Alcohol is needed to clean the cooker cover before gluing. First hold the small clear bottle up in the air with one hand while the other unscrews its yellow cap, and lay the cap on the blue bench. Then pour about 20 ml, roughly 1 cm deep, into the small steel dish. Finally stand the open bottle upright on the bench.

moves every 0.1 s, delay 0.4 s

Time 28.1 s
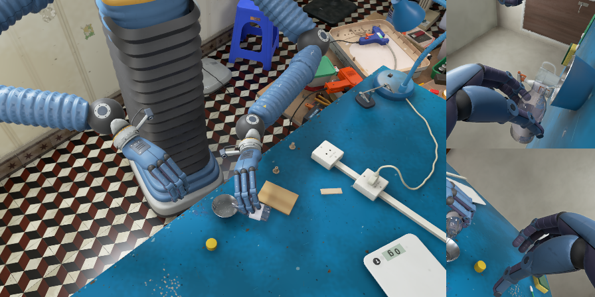C552 R473691369540585466563448442061t515504644i523579642m506579642r490580637e315641414 L522716371515560422525574562040t515483645i524427643m506429643r490435637e583703533

L504490500504500514500e503493498
L504493500503500511500e502495498
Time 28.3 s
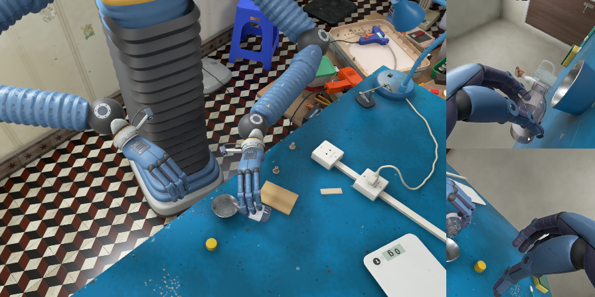C552 R473691369540585466563448442061t515504644i523579642m506579642r490580637e315641414 L522715371510564424518574564040t515483645i524427643m506429643r490435637e584701533

L503495501501500507500e501498498
Le500500498
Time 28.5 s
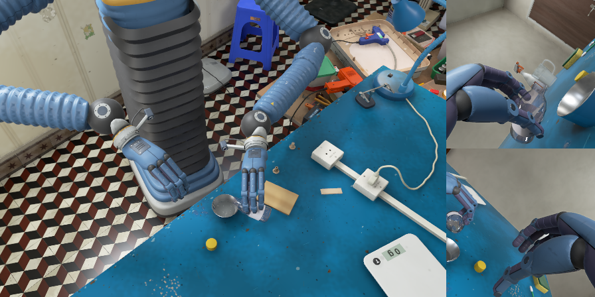C552 R473691369540585466563448442061t515504644i523579642m506579642r490580637e315641414 L522712371499568427507573568040t515483645i524427643m506429643r490435637e585699533

L500498502500500500500
hold
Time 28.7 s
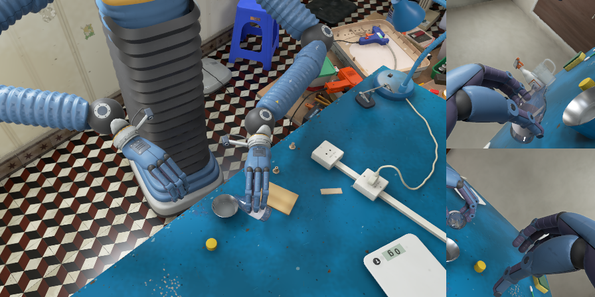C552 R473691369540585466563448442061t515504644i523579642m506579642r490580637e315641414 L522711371494569428502572569040t515483645i524427643m506429643r490435637e586698533

hold
L501499501
